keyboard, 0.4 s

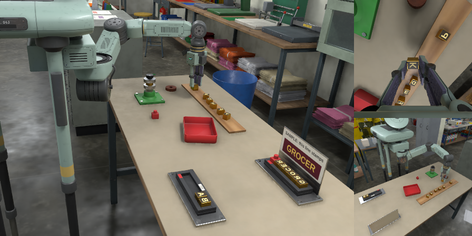R 112 523 1519, 0 100 1, 70 -1 72, 28. Base. Camera 612, 2 42 90, 100 -5 0

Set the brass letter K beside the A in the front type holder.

> a4 s109 e29 x9
